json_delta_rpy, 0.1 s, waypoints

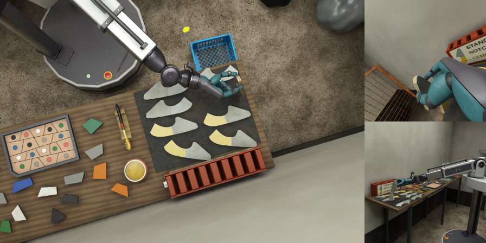R 820 -67 983, 62 77 -19, 78 -63 -2, 14, tips 15 24 122, 15 73 123, 7 32 70, -8 29 64, -17 31 57. Base. Camera 764 -366 2144, -4 8 -100, 90 44 0

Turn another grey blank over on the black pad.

{"arm": {"position": {"x": -0.4, "y": 0.6, "z": 0.8}, "rotation": {"roll": 2.0, "pitch": -3.0, "yaw": 1.0}, "grip": 0.00, "thumb": {"thumb_x": 1.5, "thumb_y": 13.3, "thumb_z": -3.2}, "index": {"index_x": 1.7, "index_y": -14.1, "index_z": -2.0}, "middle": {"middle_x": -0.1, "middle_y": 0.0, "middle_z": 0.2}, "ring": {"ring_x": -0.2, "ring_y": 0.1, "ring_z": -1.2}, "little": {"little_x": 0.2, "little_y": 0.2, "little_z": 1.2}}, "base": {"forward": 1.1, "left": 0.1, "turn_left": 0.0}}
